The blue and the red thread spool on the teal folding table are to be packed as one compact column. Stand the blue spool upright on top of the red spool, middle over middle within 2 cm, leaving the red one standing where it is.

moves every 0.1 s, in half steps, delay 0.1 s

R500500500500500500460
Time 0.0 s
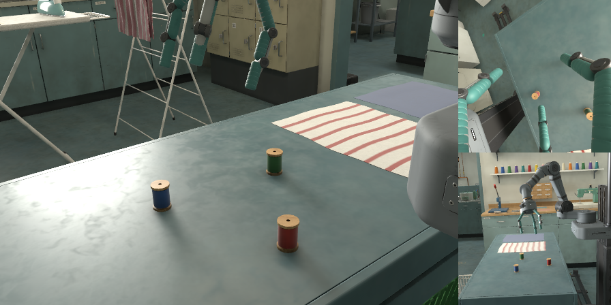C524 R490537394471589464421499561128e554440396

R496510508502506500460
R489526520506514498460
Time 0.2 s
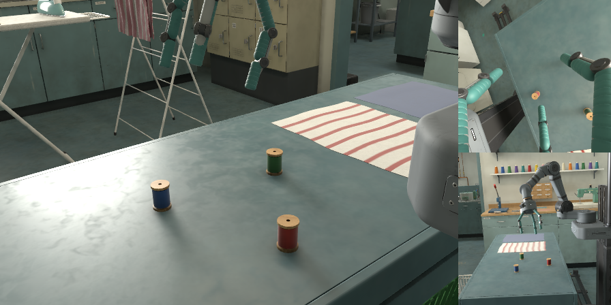C524 R490537394471589464421499561127e554440396

R480546533510522496460
R474562543514526497460
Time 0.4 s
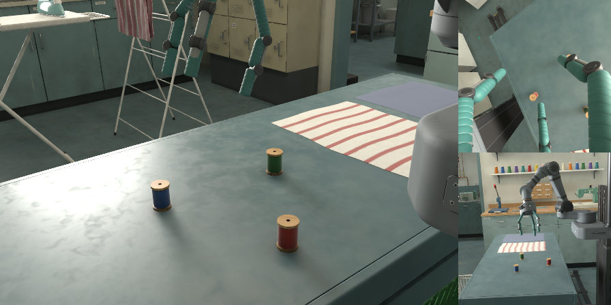C524 R488541397470590469425498566114e552440396

R472570549516528497460
R472572549516530495500
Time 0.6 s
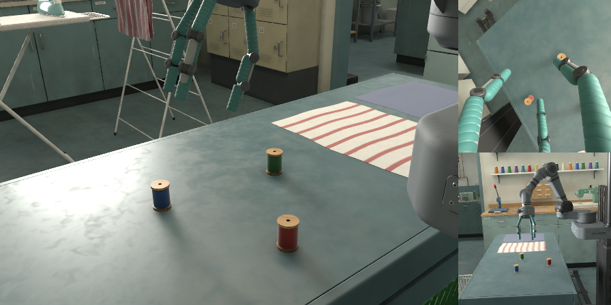C524 R485548402469592476432495573096e548441397

R472572545516530495500
R470574541516530497500
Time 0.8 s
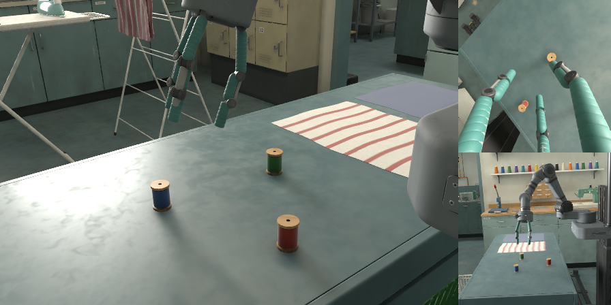C524 R482556407469594484440493580078e542443399

R473568531516528497500
R479558517514524497500
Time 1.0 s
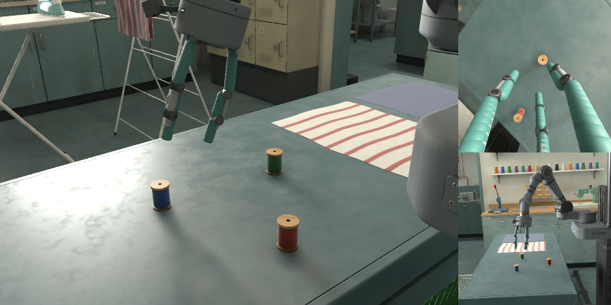C524 R479564411469595493449490585070e536446400

R488538505510516498500
R496516502506508500500
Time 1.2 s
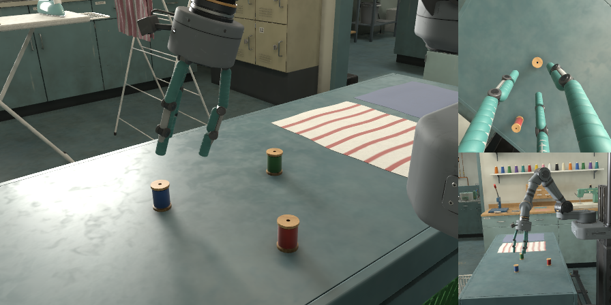C524 R477570412470595499455487589070e529449400

hold
hold
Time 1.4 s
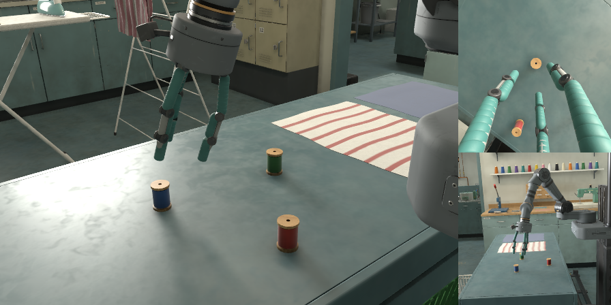C524 R477571413470595501457485589070e528450399

R498504500500500500497
R486518503
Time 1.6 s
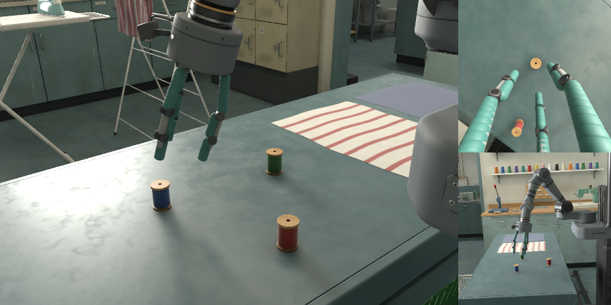C524 R477571413469595502457485589069e528450399

R474536509500500500497
R465560510
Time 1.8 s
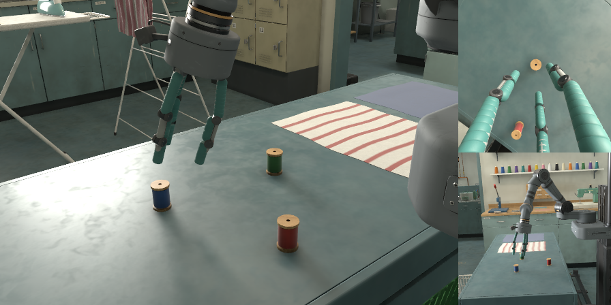C524 R475573413470595501457485589066e526451399

R466574508500500500497
R476564503
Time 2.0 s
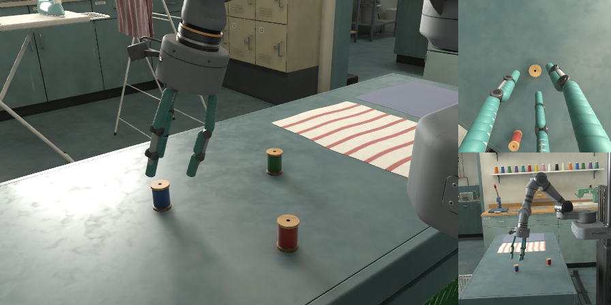C524 R471581414470595501457485589064e522457402

R484544501
R490526500502500502500
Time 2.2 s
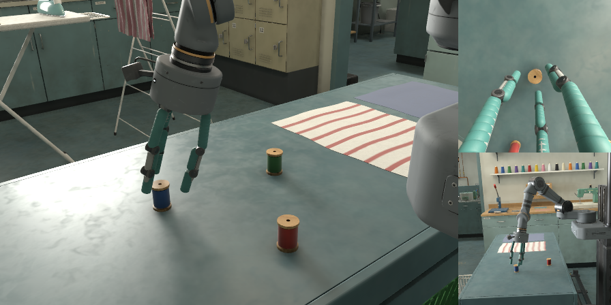C524 R469587414470596501457485589062e518464403

R492516502
R496508502
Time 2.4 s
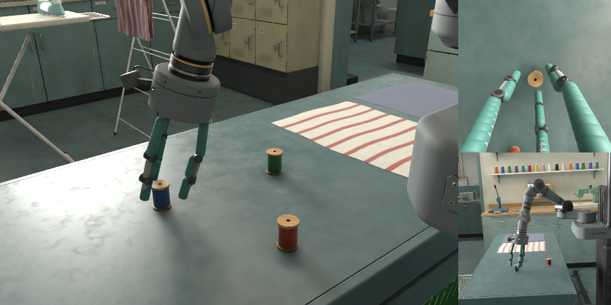C524 R468590414470595502457485589062e517467404

R498504500500500500497
R500500500
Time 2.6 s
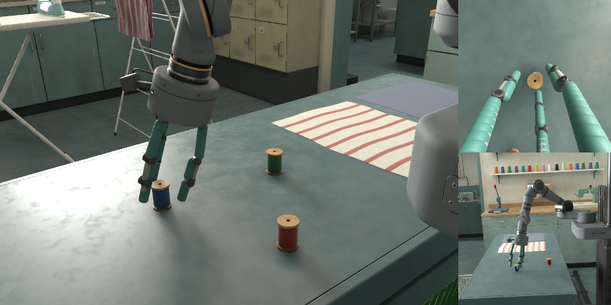C524 R468590414470595502457485589062e517468404

R500500500500500500460
R500500500500500500460
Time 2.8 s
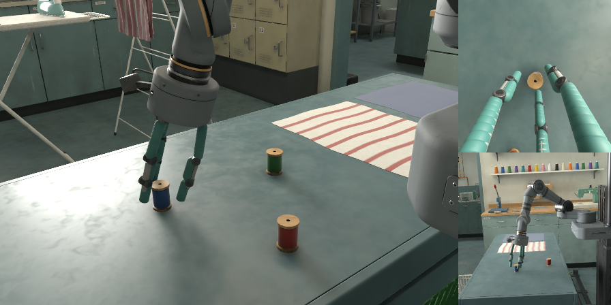C524 R468590414470595502457485589058e516468404

R500500500500500500460
R500500500500500500460
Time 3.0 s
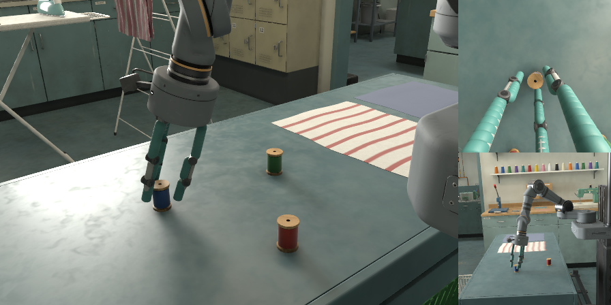C524 R468590414470595502457485589044e516468404

R500500500500500500460
hold
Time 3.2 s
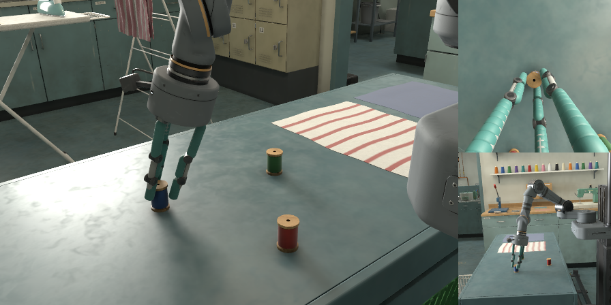C524 R468590414470595502457485589033e517468404

hold
hold
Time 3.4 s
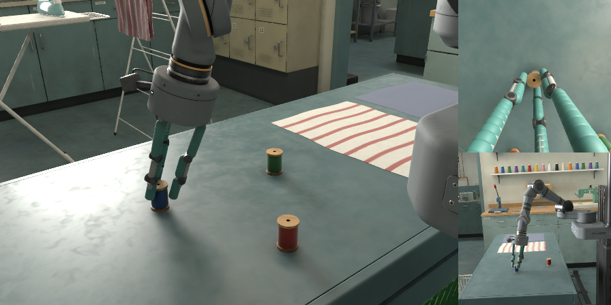C524 R468590414470595502457485589032e517468404

hold
hold
R500490500
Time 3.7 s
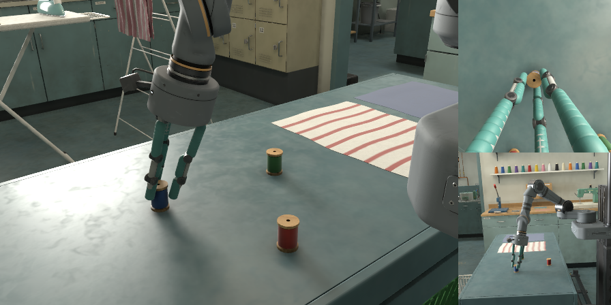C524 R468590414470595502457485589032e516468404

R500476500
R498454500500498500500
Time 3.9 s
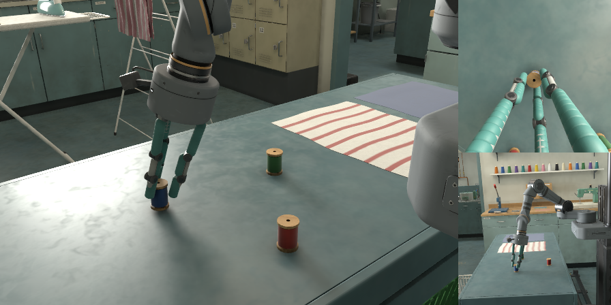C524 R468589414470595502457485589032e517467404

R500436498
R512418493500498498500
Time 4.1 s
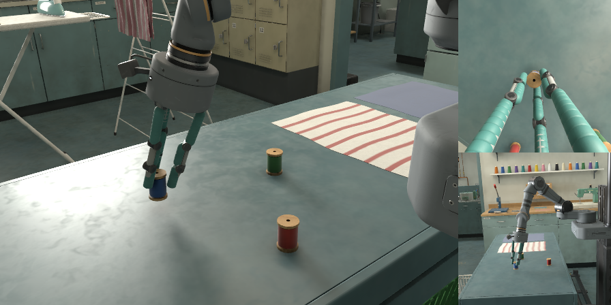C524 R467583415469595502457484589032e517463403

R529412487
R555424475500498496500
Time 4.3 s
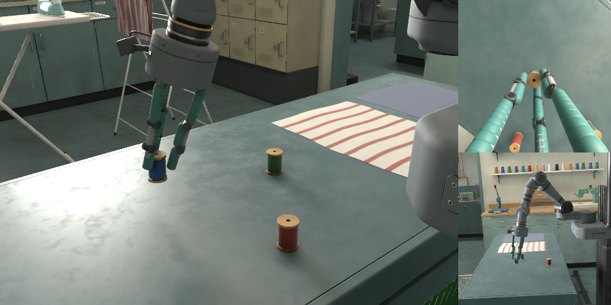C524 R469574414469595501456484588032e519456400

R580446466
R592472460500498496500
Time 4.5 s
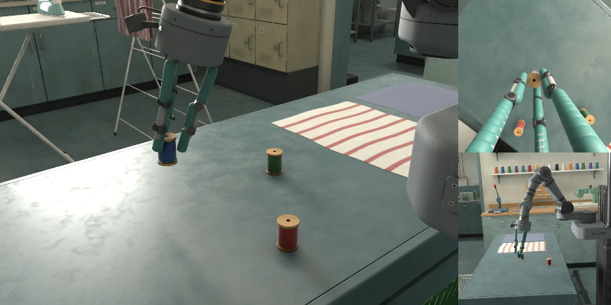C524 R476566411470595502455484588032e525448395

R596492458498496496500
R586502462
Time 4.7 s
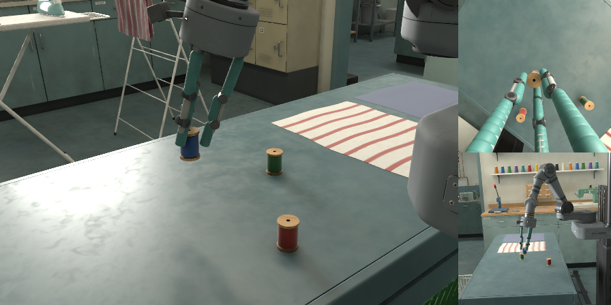C524 R485563406471596502455484588032e533443392

R576502467e560490501
R567504471498498498500e562496505
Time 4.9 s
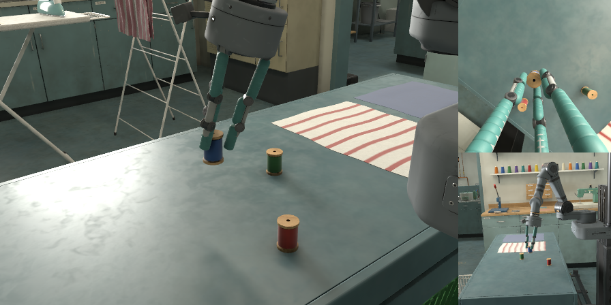C524 R494563403471596501454485587032e540441391

R567504471498498498500e566502505
R569506469498498498500e568502499
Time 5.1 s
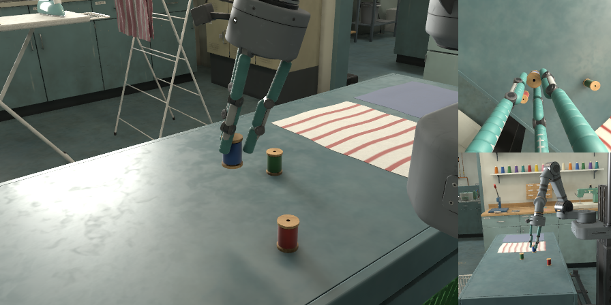C524 R501564400472596501453485587032e547441391

R572506467498498498500e568504495
R578508464e571506489
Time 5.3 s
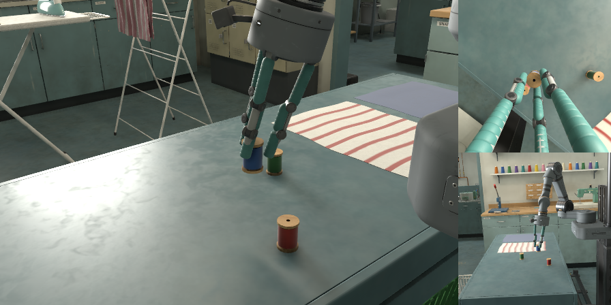C524 R509565397472596501453485587032e554441391

R584512460498496498500e573506481
R574512465e565510479
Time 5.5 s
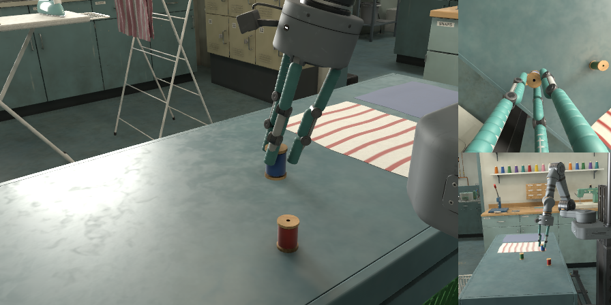C524 R517566393473596501452485587032e561441390

R555510473e551510480
R531506483496498498500e531506489
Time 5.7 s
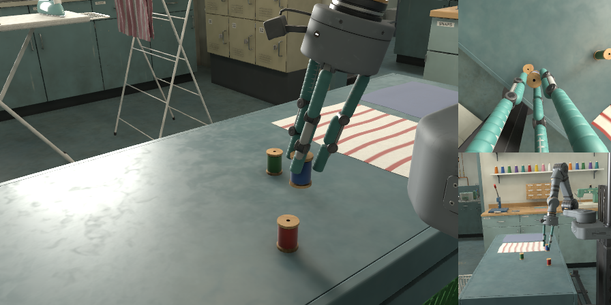C524 R525567389473596501451485586032e568442387

Re510504498
hold
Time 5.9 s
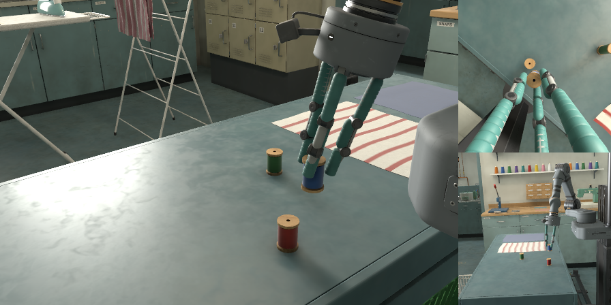C524 R528568388474596500451487586032e572443386

hold
R488506495502500500500
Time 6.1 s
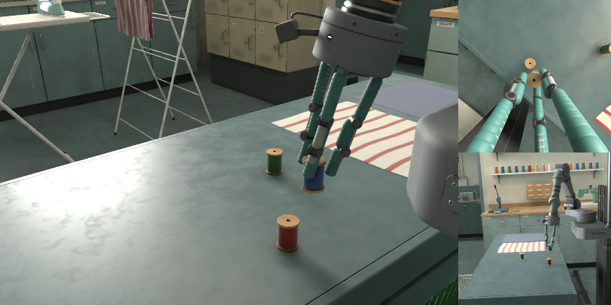C524 R527568388474597499451487586032e572443386

R476512493
R464522490
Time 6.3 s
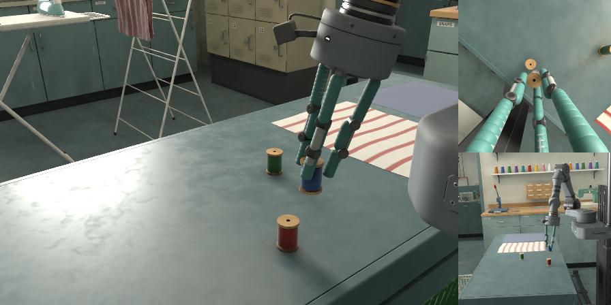C524 R526568387474596500451487586032e570443386

R461530488
R468534489500500500500
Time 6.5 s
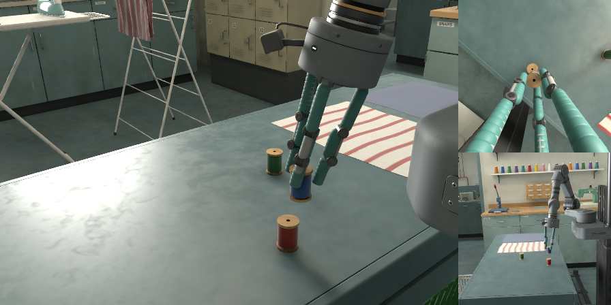C524 R522571386474597500451487586032e566445385

R480532493
R492524498
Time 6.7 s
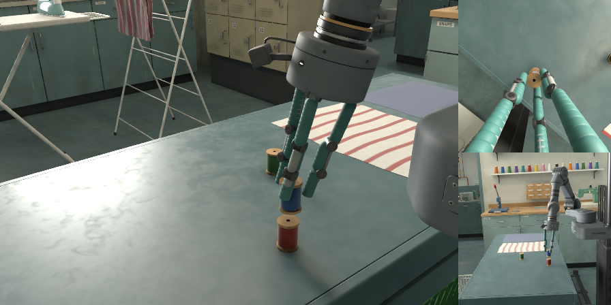C524 R519575385475597500450487586032e561449384

R498516498
R500510500
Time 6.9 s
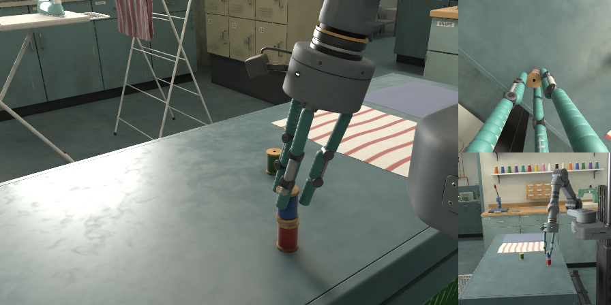C524 R518578385475597500451487586032e561452384

R500506500
R500504500
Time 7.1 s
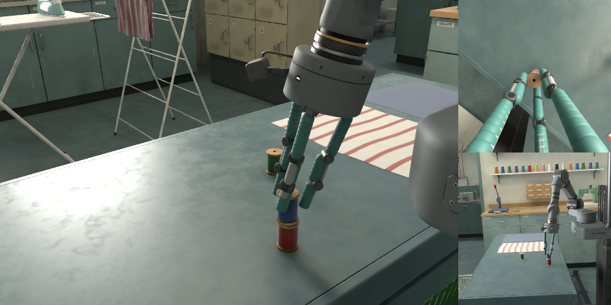C524 R518579385474597500451487586032e561453383

hold
hold
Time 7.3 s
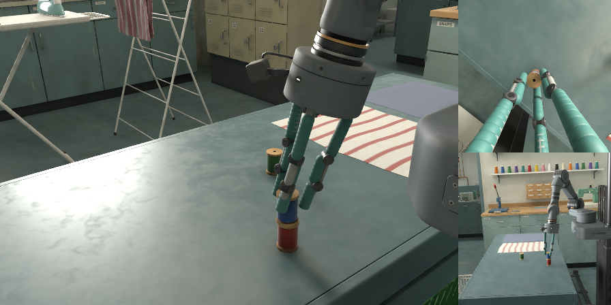C524 R518579385474597500450486586032e562454383

R500500500500500498524
hold
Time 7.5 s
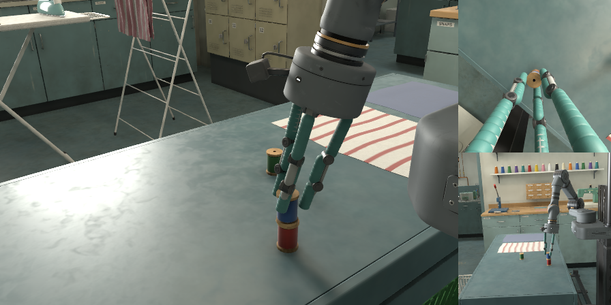C524 R518579385474597500451486586032e562454383

R498500500500500500500
hold
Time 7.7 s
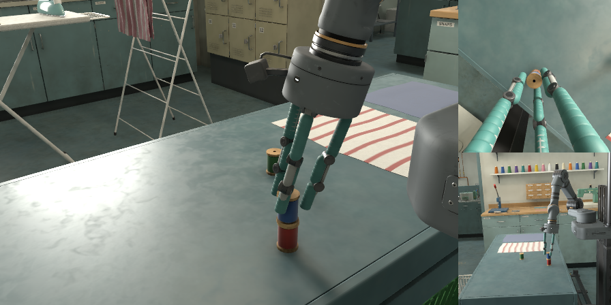C524 R518579385475597500450487586040e560453383

hold
hold
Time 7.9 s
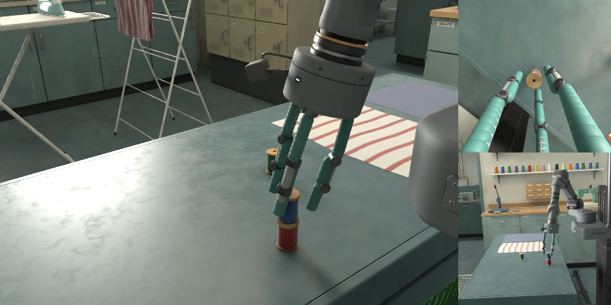C524 R518579385475597500451487586056e561454383

R500498500500500500519
R500488500
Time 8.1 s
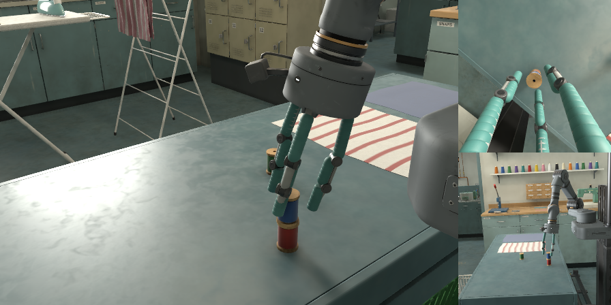C524 R518579385475597500450487586056e561454383

R502476500
R500482502
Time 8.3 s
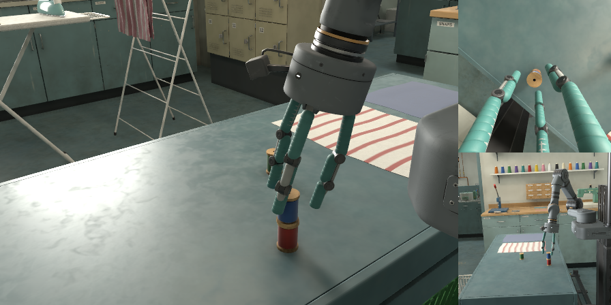C524 R518577385474597500450487586066e561453383

hold
hold
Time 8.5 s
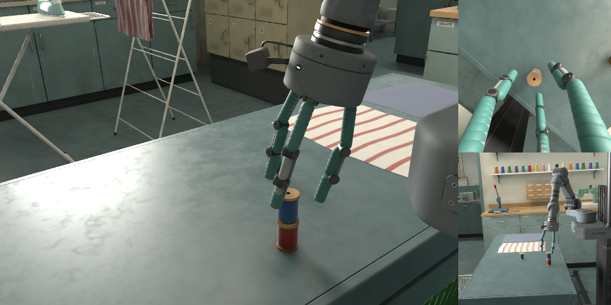C524 R518576385474597500450487586075e561450384

hold
R500500500
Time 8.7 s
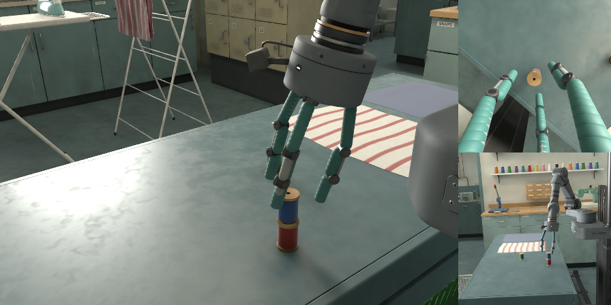C524 R518576385475597500450487586075e561450384

hold
R500498498500500500505
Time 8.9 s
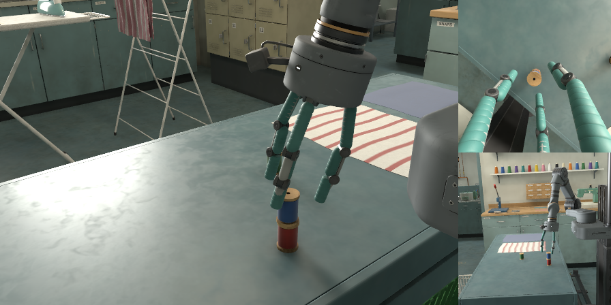C524 R518576385475597500450487586075e560450384

R500478498e528490497
R502448500500500500509
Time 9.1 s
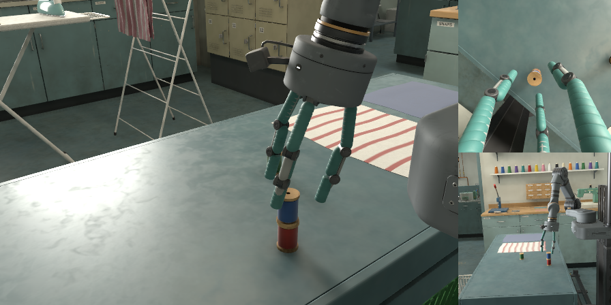C524 R518575385475597500450487586079e560450384

R506416506
R509396512504502500506
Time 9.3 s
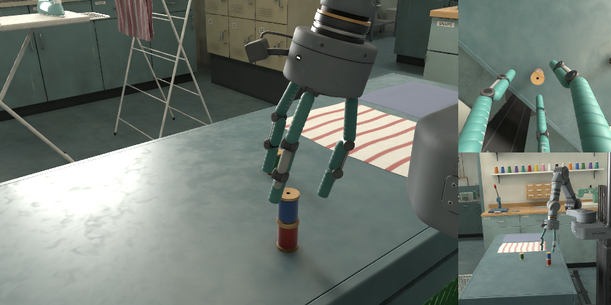C524 R518571383474597498450488586085e564448384

R506412508
R502436500500500498500
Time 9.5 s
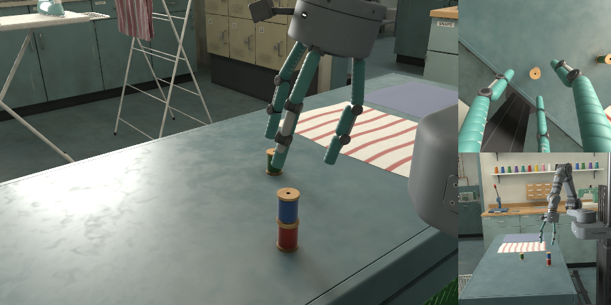C524 R520559385474596501451486586090e574443383

R500460500
hold
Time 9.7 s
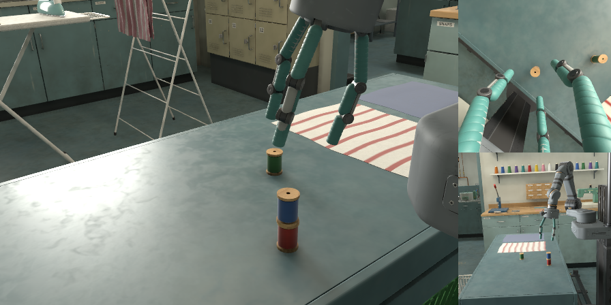C524 R519552385474597501451486586090e580440383

R502498498
hold
